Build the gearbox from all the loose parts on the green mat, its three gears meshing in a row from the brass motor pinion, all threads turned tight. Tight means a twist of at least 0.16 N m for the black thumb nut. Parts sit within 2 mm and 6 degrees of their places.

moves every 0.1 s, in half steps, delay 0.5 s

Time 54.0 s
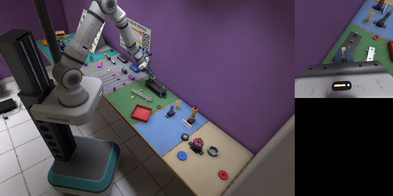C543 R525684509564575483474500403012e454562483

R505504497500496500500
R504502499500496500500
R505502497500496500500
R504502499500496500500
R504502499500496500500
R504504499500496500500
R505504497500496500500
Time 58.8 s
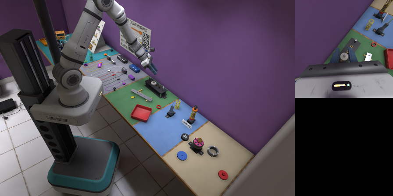C543 R530671504565574487480500402027e449553472

R552500389501524498500
R551498391501522498500
R551498391498522499500
R551498391498522499500
R551500391498522499500
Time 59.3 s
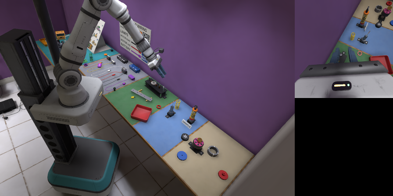C543 R542665478561575474462500408027e454552461

R551500391500520500500
R551498391500520500500
R551498393500518500500
R553498393498518499500
R553500393498518499500
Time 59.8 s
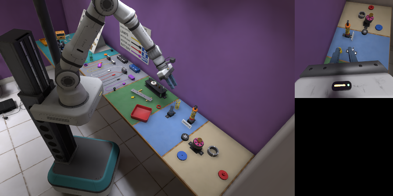C543 R556665450556574463445500417027e463554451

R551500391501518498500
R551498393501516498500
R551498393500514500500
R553498393498514499500
R553500393498514499500
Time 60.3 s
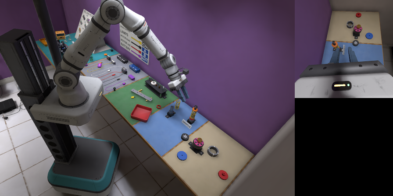C543 R569665423549574454432500427027e473560441

R551500393498514499500
R551498393500512500500
R551504393501512498500
R551512393501510498500
R549530398498510499500
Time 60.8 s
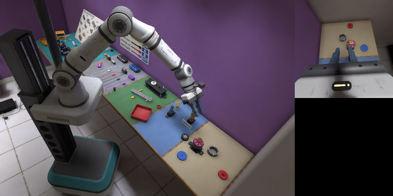C543 R582665396542574448422500437027e482569429

R546548406498508499500
R540570425498506499500
R530588443
R518594466500502500500
R508588484
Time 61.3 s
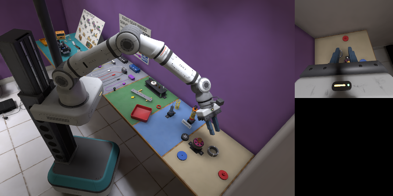C543 R595667369537575445416501445027e492585417

R503570497
R501552503499500497500
R499532502
R499514502
hold
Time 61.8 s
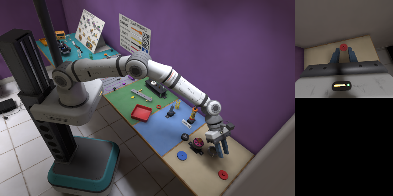C543 R603686353534575443414500449027e501607409

hold
R507506492
R515516482500500500494
R520528471
R524532466
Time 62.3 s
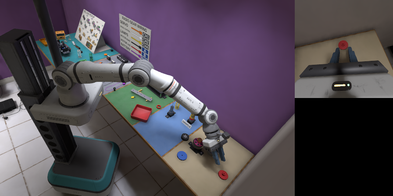C543 R603696353535574442414500449027e502611409

R522536467
R520538473500500500500
R515534482
R508528488
R504516493
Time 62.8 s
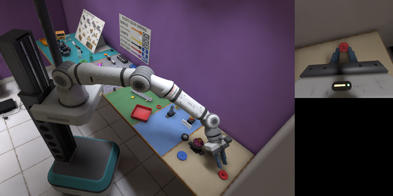C543 R607701349534574443414500449021e504622407

R501508496
R501502498
hold
R500500500500500500487
hold
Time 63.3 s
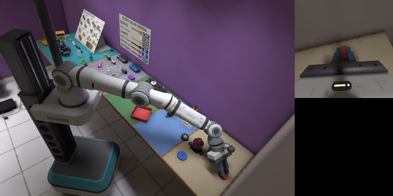C543 R610708344534574443414500449021e504639405

hold
hold
hold
hold
R500480500
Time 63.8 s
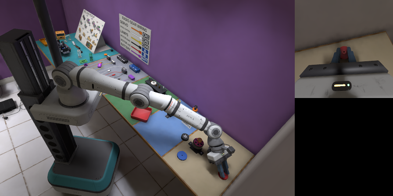C543 R610709344534574443414500449013e504640405

R500460500
R500434500
R498420499
R498402499500502500500
R497390503
R493388515
R483392530
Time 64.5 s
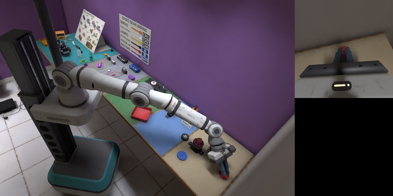C543 R610704344534574443414500449012e504634405

R471410556
R461430578499496502500
R452456592501494503500
R450472599502494501500
R447486600502494501500
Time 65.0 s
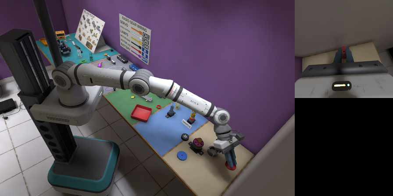C543 R609679345534574442414500450012e502612407

R448496605500492500500
R448500605500490500500
R447500602500490500500
R447500602501490503500
R449500603501490503500
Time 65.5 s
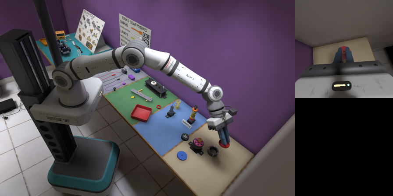C543 R599665366536574444416500446012e492584418

R449500603500488500500
R448500605500488500500
R446500604502488501500
R448500605502488501500
R449500603500486500500
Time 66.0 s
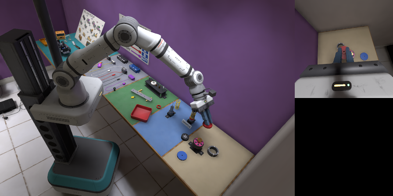C543 R585665392541574447421500439012e483570430

R449500603499486502500
R449500603499484502500
R448500605502484501500
R448500605502484501500
R448498605502484501500
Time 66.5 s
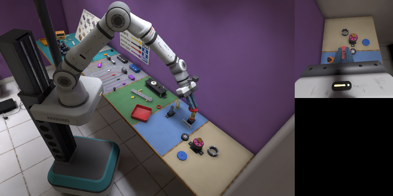C543 R572665418546574451427500431012e473561442

R448500605500482500500
R448500605500480500500
R448502605500480500500
R450500606500480500500
R448500605500480500500
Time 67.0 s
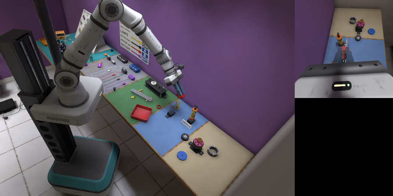C543 R559665444552574458437500422012e464555452

R448504605501480503500
R448510605501480503500
R450520604502480501500
R454538594500482500500
R458554581500484500500
